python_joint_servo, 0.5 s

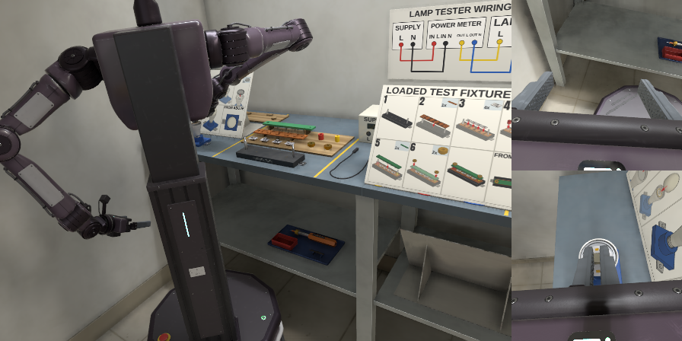R joints 89 58 -120 129 -13 -29 -91, 450 -52 911, 54 53 -66, 70 -71 0, 8. L joints -48 50 -44 89 33 33 -155, 130 222 652, 71 -52 -47, -59 -81 0, 110. Torso joints 722. Base. Camera -1101 -133 1347, 90 -9 -42, -15 -98 -12
right.servo_j([1.560, 1.010, -2.096, 2.252, -0.221, -0.509, -1.585])
right.gripper.move(0.008)
left.servo_j([-0.842, 0.877, -0.771, 1.560, 0.582, 0.577, -2.713])
left.gripper.move(0.110)
torso.move(0.722)
base.move(0.000, 0.000, 0.000)

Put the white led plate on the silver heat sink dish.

right.servo_j([1.541, 0.977, -2.092, 2.220, -0.204, -0.511, -1.587])
right.gripper.move(0.000)
